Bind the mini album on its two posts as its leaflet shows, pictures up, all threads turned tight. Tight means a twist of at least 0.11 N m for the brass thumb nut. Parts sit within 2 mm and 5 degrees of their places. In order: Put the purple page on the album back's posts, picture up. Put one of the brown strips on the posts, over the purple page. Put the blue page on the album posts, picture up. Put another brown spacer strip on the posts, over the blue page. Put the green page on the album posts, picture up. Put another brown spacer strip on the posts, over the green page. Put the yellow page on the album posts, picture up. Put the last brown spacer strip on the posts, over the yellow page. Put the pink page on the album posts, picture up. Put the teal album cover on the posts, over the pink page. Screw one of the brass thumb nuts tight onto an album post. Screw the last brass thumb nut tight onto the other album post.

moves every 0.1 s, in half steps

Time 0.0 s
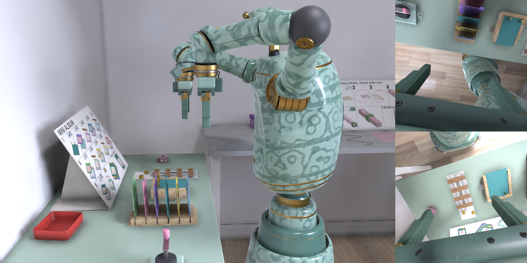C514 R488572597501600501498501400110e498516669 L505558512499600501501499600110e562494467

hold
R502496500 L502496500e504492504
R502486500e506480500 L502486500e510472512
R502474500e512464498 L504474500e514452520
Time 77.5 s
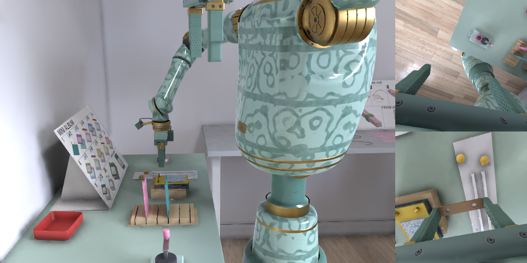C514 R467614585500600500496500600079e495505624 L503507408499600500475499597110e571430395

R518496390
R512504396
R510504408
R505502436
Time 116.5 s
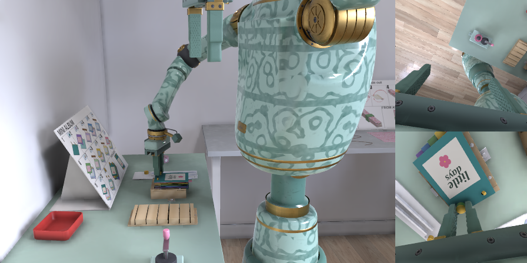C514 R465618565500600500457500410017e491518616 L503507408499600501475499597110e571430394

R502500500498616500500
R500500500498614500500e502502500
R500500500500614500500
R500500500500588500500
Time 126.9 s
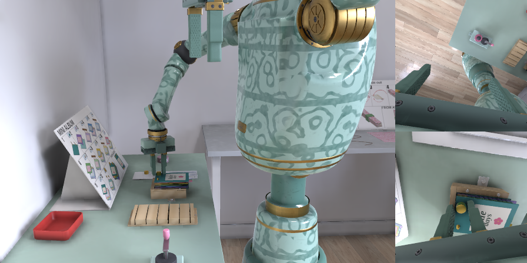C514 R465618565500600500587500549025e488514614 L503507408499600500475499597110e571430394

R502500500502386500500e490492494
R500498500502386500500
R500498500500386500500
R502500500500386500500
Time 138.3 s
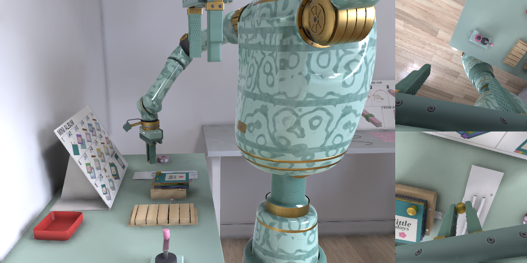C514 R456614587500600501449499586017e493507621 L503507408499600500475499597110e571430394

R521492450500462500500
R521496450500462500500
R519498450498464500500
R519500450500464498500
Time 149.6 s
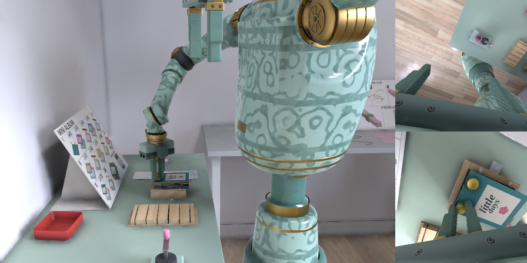C514 R465618553500600500585500553017e486520608 L503507408499600501475499597110e571430394

R500500500500614500500
R500500500500614500500
R500500500498614500500e504504502
R500500500498614500500
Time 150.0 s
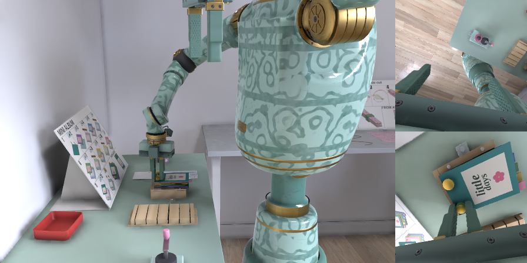C514 R465618553500600500596500473017e487522609 L503507408499600501475499597110e571430394

R500500500498614500500
R500500502500614500500
R500500502498614500500
R500500500498616500500
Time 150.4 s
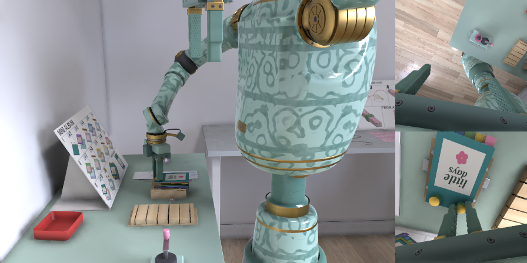C514 R465618553500600500545500411017e489523610 L503507408499600501475499597110e571430394

R500500500498614500500e502504500
R500500500498614500500
R500500500498614500500
R500500500498614500500
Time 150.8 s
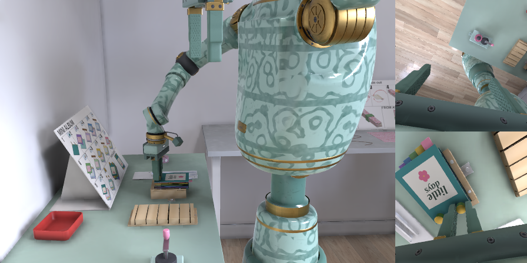C514 R465618553500600500474500404017e490525610 L503507408499600501475499597110e571430394

R500500500498614500500
R500500500498614500500
R500500500498590500500
R500500500500546500500
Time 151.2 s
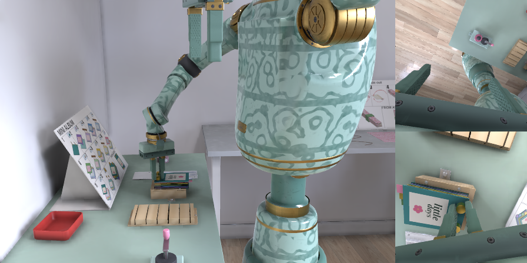C514 R465618553500600500409500459017e492526610 L503507408499600500475499597110e571430394

hold
hold
hold
R500500502500500500510
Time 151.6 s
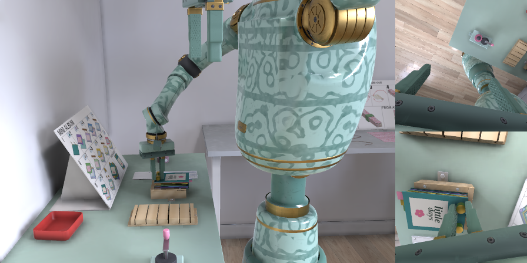C514 R465618553500600500407500464017e492527610 L503507408499600501475499597110e571430394

R500500500500500500508
R500500500
hold
R500500500500474500500
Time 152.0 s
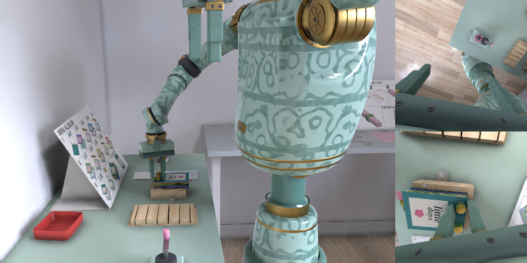C514 R465618554500600500407500464025e492527610 L503507408499600500475499597110e571430394

R500500500500430500500e492490500
R502498500500398500500
R502498500500388500500
R500500500500386500500
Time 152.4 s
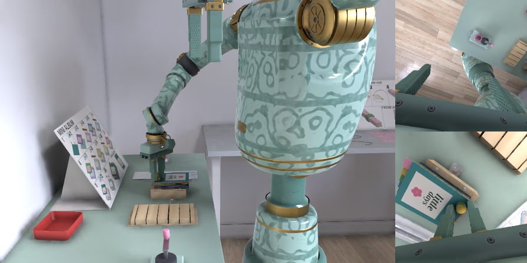C514 R465618553500600500447500415025e490525610 L503507408499600501475499597110e571430394

R500500500500386500500
R500498500500386500500
R500498500500386502500e490488498
R502500500502386502500
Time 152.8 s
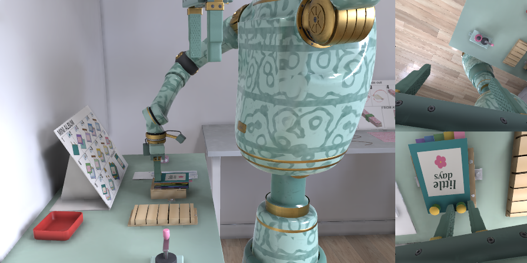C514 R465618553500600500527500404025e489523610 L503507408499600500475499597110e571430394

R500500500502386500500
R502500500502384500500
R500498500500384500500
R500498500500386500500
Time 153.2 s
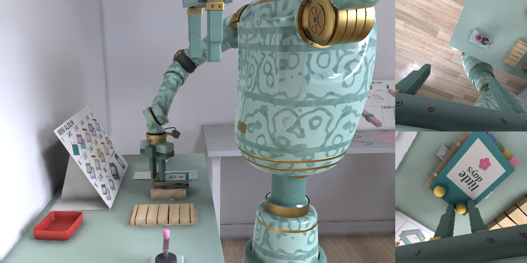C514 R465618553500600500590500456025e488522609 L503507408499600500475499597110e571430394

R500500500502386500500
R500500500502386500500
R502500500500386500500e490488496
R500498500500386500500
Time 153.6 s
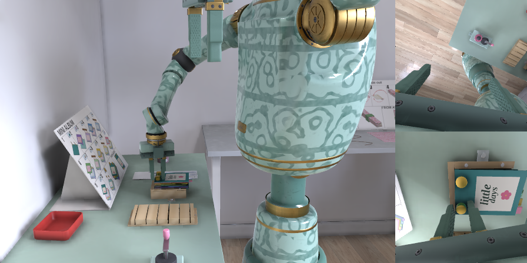C514 R465618554500600500593500537025e486520609 L503507408499600500475499597110e571430394

R500498500500386500500
R500498500500386500500
R502500500500386500500
R502500500502386502500
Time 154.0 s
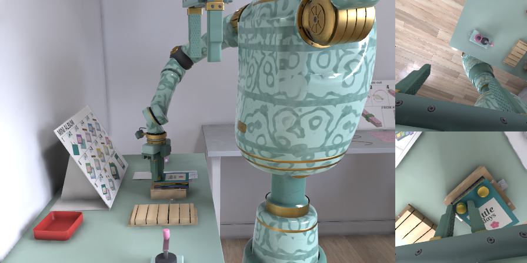C514 R465618554500600500535500594025e485519608 L503507408499600500475499597110e571430394

R500498500500386502500
R500498500500386500500
R500500500500386500500e488486494
R500500500502386500500
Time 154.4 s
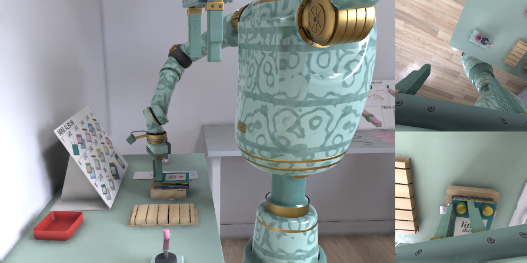C514 R465618553500600500454500589025e483517607 L503507408499600500475499597110e571430394

R500498500502386500500
R502500500500386500500
R500500500500386500500
R502500502500410500500
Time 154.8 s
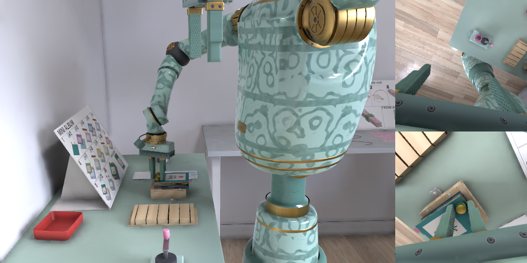C514 R465618554500600500403500526025e481515606 L503507408499600500475499597110e571430394

R500498500500456500500
R500498500500488500500
hold
R502500500500500500475
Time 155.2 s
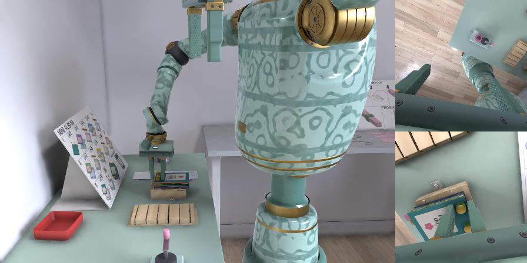C514 R465618553500600500400500506025e481515606 L503507408499600500475499597110e571430394

hold
hold
hold
R500500500500526500500
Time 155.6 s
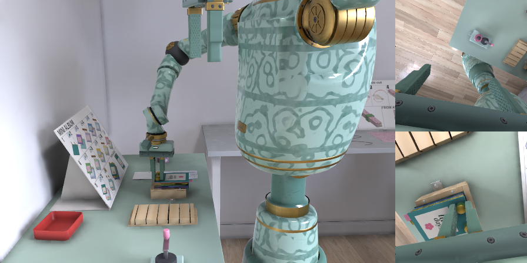C514 R465618553500600500400500508017e481515606 L503507408499600500475499597110e571430394

R500500500500570500500
R500500500500602500500
R500500500498612500500
R500500500498614500500
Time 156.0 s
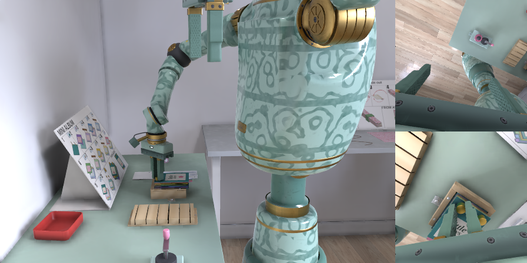C514 R465618553500600500430500572017e482516607 L503507408499600501475499597110e571430394

R500500500500614500500
R500500500500614500500
R500500500498616500500e504504502
R500500500498616500500
